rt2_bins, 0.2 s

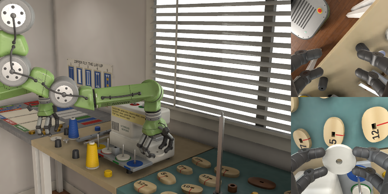R 505 -412 105, 14 0 -99, -97 20 -14, 41, tips 18 -29 131, 18 28 132, -18 28 132, -18 -29 132. L 339 127 92, 6 0 -100, 78 63 5, 56, tips 19 36 136, 18 -36 136, -18 -36 136, -18 36 136. Base. Camera -379 -1277 606, 67 71 -22, 73 -69 1

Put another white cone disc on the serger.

0 118 156 136 130 125 106 201 128 128 128 128 128 128 128 128 128 128 128 128 128 128 128 128 128 128 141 128 128 128 128 128 128 128 128 128 128 128 128 128 128 128
